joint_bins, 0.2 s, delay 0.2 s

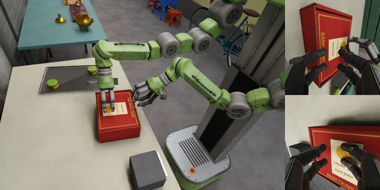R joints 5 35 40 22 70 -113 136, 680 -111 114, 10 54 -84, -15 -82 -55, 29, tips 18 -20 147, 18 25 148, -18 26 148, -18 -19 147. L joints -42 -8 43 86 128 93 0, 550 -94 140, 73 -13 -67, 66 -12 74, 22, tips 19 19 147, 18 -19 146, -18 -20 146, -18 19 146. Torso joints 683. Base. Camera 803 413 722, -35 -63 -69, -91 41 9

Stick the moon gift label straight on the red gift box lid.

128 106 143 137 129 126 131 48 128 128 128 128 125 128 128 123 127 128 128 128 136 113 137 144 131 137 114 47 128 128 128 128 128 128 128 128 128 128 128 128 128 128 128 128
